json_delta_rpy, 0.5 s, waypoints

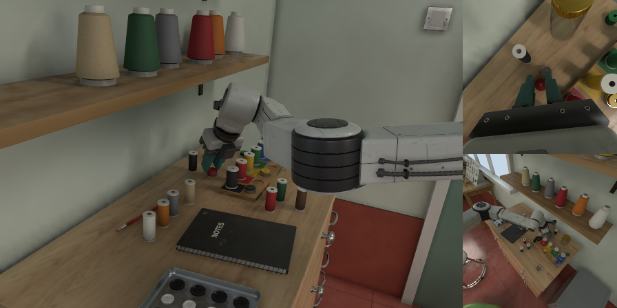R 735 -544 890, 11 -49 -86, -97 -23 0, 24. Base. Camera 975 344 1281, -29 -88 -36, -96 29 7

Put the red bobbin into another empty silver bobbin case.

{"arm": {"position": {"x": -12.9, "y": -14.2, "z": 4.4}, "rotation": {"roll": -0.3, "pitch": 0.0, "yaw": 2.0}, "grip": 0.22}, "base": {"forward": 0.0, "left": 0.1, "turn_left": 0.0}}
